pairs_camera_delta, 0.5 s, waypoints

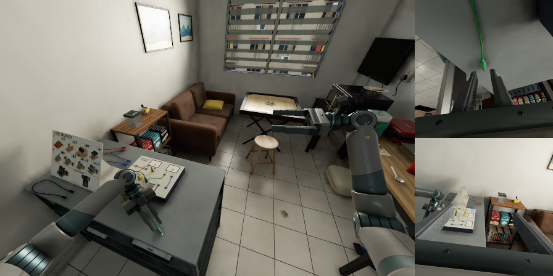R 279 -75 607, -92 -8 39, 37 -56 74, 128. L -237 396 677, 45 88 17, 64 -45 62, 28. Base. Camera 767, 0 -81 -59

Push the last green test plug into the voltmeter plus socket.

R: position x=+0 y=+0 z=+0 rotation rx=+0.1 ry=+0.0 rz=+0.0 | L: position x=+5 y=+28 z=+18 rotation rx=+0.2 ry=+1.0 rz=+0.8
